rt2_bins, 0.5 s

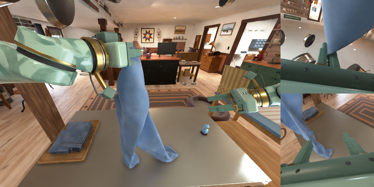R 472 -331 1275, 45 77 -46, 86 -50 0, 77. L 455 -8 1484, 76 -64 -4, 64 76 -9, 4. Base. Head -3 29. Camera 125 -5 1523, 88 -5 -48, -5 -100 0

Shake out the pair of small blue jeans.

0 128 128 128 128 128 128 76 113 134 128 128 128 128 254 145 121 128 128 128
